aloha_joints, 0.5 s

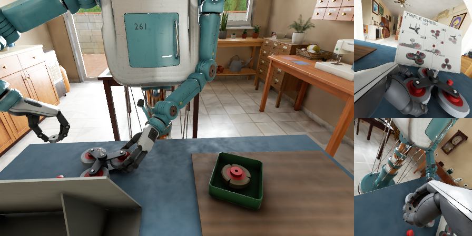R joints 47 61 -65 84 110 -73 -99, 372 -328 110, 0 0 -100, -31 95 0, 23, tips 15 26 124, 24 64 125, 6 64 125. L joints 9 -2 -45 72 -8 -15 80, 405 -128 27, 9 -82 -57, -99 -12 1, 72, tips 15 -5 124, 24 -91 126, 6 -92 125. Torso joints 415. Base. Camera 904 -17 437, -87 12 -48, 14 99 -1
[0.159, -0.031, -0.783, 1.252, -0.145, -0.264, 1.401, 0.75, 0.015, -0.005, 0.124, 0.024, -0.091, 0.126, 0.006, -0.092, 0.125, 0.822, 1.070, -1.138, 1.470, 1.912, -1.277, -1.723, 0.24, 0.015, 0.026, 0.124, 0.024, 0.064, 0.125, 0.006, 0.064, 0.125, 0.415, 0.000, 0.000, 0.000]

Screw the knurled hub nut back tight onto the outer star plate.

[0.158, -0.030, -0.784, 1.254, -0.145, -0.265, 1.401, 0.59, 0.017, -0.036, 0.120, 0.023, -0.077, 0.126, 0.006, -0.077, 0.124, 0.952, 0.815, -1.188, 1.368, 1.799, -1.484, -1.821, 0.09, 0.015, 0.036, 0.122, 0.023, 0.059, 0.124, 0.006, 0.059, 0.123, 0.415, 0.000, 0.000, 0.000]
